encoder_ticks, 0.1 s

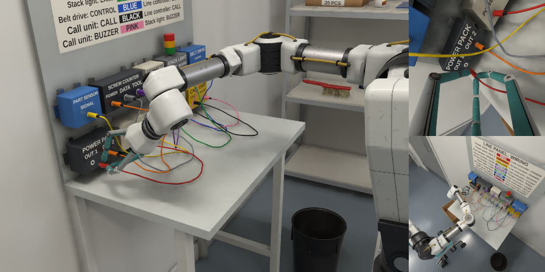R joints 98 11 -93 87 -138 73 80, 736 121 65, 75 7 -66, -66 -7 -75, 13, tips 0 -25 200, 7 2 197, -7 2 197. Torso joints 245. Base. Camera -56 759 584, 54 -73 -41, -81 -58 -4
3161,2173,985,3043,480,2884,2953,13,0,-25,200,7,2,197,-7,2,197,245,0,0,2048

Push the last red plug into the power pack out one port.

3159,2172,985,3034,477,2876,2949,10,0,-25,200,-5,1,193,5,1,192,245,0,0,2048
